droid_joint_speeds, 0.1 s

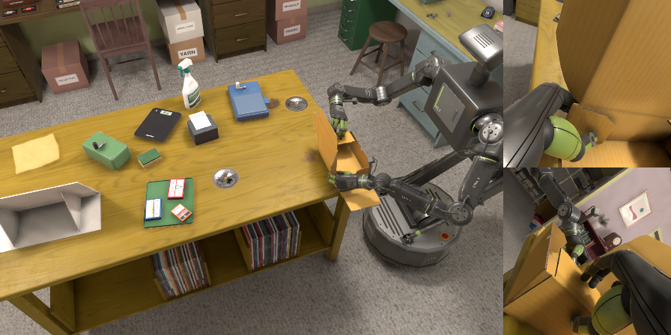R joints 25 27 -7 94 95 -76 -77, 499 -137 837, 35 53 -77, -4 83 55, 47, tips 14 16 124, 24 79 126, 6 77 125, -9 40 66, -21 39 59. L joints 40 37 -56 96 34 -27 90, 571 41 791, 17 -85 -50, -98 -19 -1, 3, tips 14 -38 123, 22 -56 124, 6 -56 124, -11 -43 56, -22 -41 51. Torso joints 313. Base. Camera 1103 1046 2125, -11 -64 -76, -98 20 -3

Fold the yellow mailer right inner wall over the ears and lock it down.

[0.18, 0.12, -0.31, 0.19, -0.47, -0.04, 0.26, 0.59, 0.000, 0.039, 0.000, 0.000, 0.000, 0.000, 0.000, 0.000, -0.010, -0.005, 0.005, -0.010, 0.000, 0.000, 0.000, 0.00, 0.00, 0.00, 0.00, 0.00, 0.00, 0.00, 1.00, 0.000, 0.000, 0.000, 0.000, 0.000, 0.000, 0.000, 0.000, 0.000, 0.000, 0.000, 0.000, 0.000, 0.000, 0.000, 0.000, 0.000, 0.000, 0.00]
